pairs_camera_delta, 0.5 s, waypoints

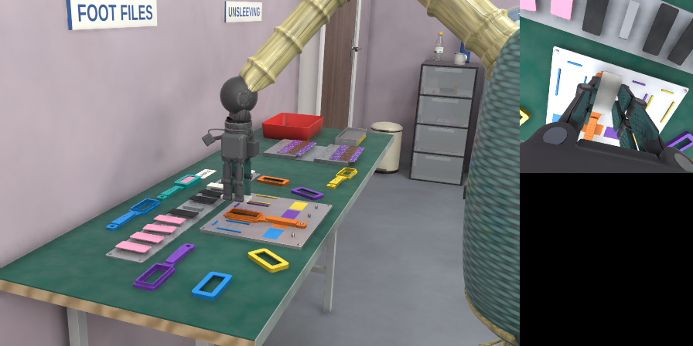R -55 43 1336, -3 96 29, 35 -26 90, 30. Camera 503, 3 -96 -29

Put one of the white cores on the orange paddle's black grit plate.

position x=+0 y=+12 z=-1 rotation rx=-0.2 ry=+0.0 rz=+0.0 grip=-4
